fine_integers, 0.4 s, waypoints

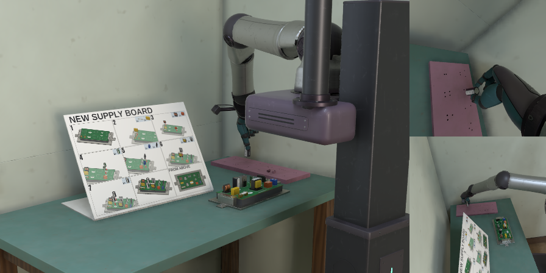R 689 -328 75, -12 -17 -98, 82 -57 0, 8, tips 15 30 124, 16 63 126, 7 44 69, -10 41 61, -21 40 55. Base. Camera -822 1010 513, 78 -59 -20, -60 -80 0
68915,-32803,7491,26870,13993,-2826,840,1516,2996,12414,1554,6306,12560,657,4367,6896,-950,4139,6109,-2119,3997,5535,0,0,0

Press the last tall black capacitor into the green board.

59949,-24764,11491,23079,19210,-2519,0,1520,3408,12331,1606,5868,12458,648,4361,6877,-957,4155,6092,-2092,4001,5537,21,-103,-6
